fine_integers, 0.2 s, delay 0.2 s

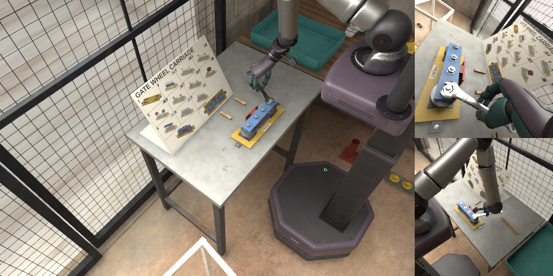R 438 34 881, -2 1 -100, 48 88 1, 13, tips 16 33 125, 24 60 126, 6 61 125, -10 44 56, -22 42 51. Base. Camera -75 898 1883, 42 -42 -81, -76 -65 -6
43843,3396,88139,-7678,-30273,-157,1276,1621,3293,12464,2390,6040,12610,646,6100,12486,-1013,4360,5610,-2212,4219,5085,0,0,0

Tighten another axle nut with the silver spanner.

44318,3348,88179,-7680,-30269,-167,58,1943,5035,11904,2170,4812,12182,580,5353,12181,-1024,4375,5601,-2176,4228,5088,5,1,3
